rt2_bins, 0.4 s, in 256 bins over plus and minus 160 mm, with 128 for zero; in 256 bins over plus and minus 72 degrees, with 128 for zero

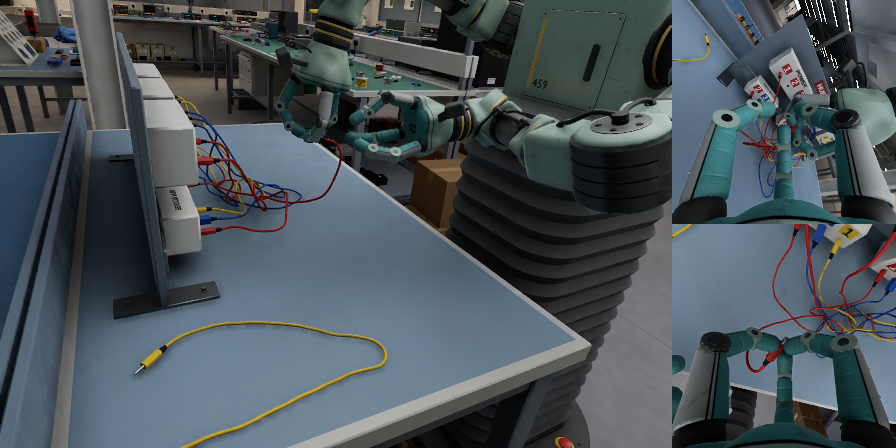R 596 -67 185, 23 -2 -97, -9 -100 -1, 6, tips 0 -14 132, 7 5 131, -8 6 132. L 539 9 214, 99 -14 -10, 10 -1 100, 26, tips 0 21 147, 18 -10 146, -18 -10 147. Base. Camera 861 564 384, -42 -79 -46, -90 43 8

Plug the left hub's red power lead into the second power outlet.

0 130 127 129 127 127 133 255 128 126 129 130 130 130 126 129 129 125 106 128 128 128 128 208 128 128 128 128 128 128 128 128 128 128 128 128
